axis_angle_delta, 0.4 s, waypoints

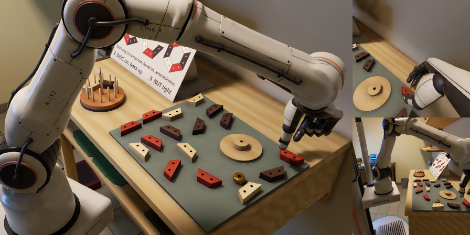R 515 -429 83, 2 18 -98, 99 -14 -1, 34, tips 21 39 176, 34 95 178, 9 94 178, -14 57 94, -30 55 84. Base. Camera -276 -559 661, 70 42 -57, 52 -85 2

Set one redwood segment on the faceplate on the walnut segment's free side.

position: 0.0 -2.9 -2.3; rotation: -0.22 0.06 -0.97 4.1; gripper: 3.4; thumb: 0.0 0.0 0.0; index: 0.0 0.0 0.0; ring: 0.0 0.0 -0.1; little: 0.0 0.0 0.0
